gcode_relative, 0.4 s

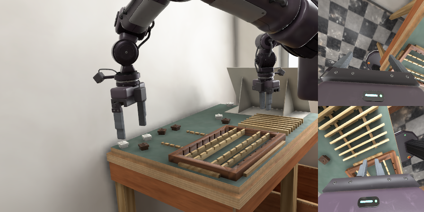R 385 -330 150, 0 0 -100, -94 34 0, 22. L 476 372 236, 0 0 -100, 31 -95 0, 110. Base. Camera -97 867 462, 67 -71 -22, -74 -67 -8

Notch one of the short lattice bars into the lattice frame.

T1 G91 G1 X2.3 Y-1.1 Z-2.4 A0.0 B0.0 C5.2 S22.1
T2 G91 G1 X-0.1 Y0.5 Z0.3
